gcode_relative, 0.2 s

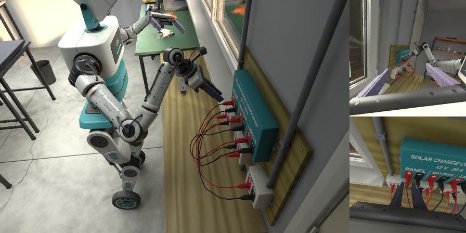R 585 -277 353, 66 2 -75, 4 -100 1, 25. L 396 176 456, 38 -92 -7, -87 -38 32, 128. Base. Camera 446 -1023 948, -5 73 -68, 100 0 -7

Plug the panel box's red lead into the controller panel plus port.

T1 G91 G1 X-36.8 Y-1.5 Z12.8 A0.0 B-0.4 C0.0 S65.2
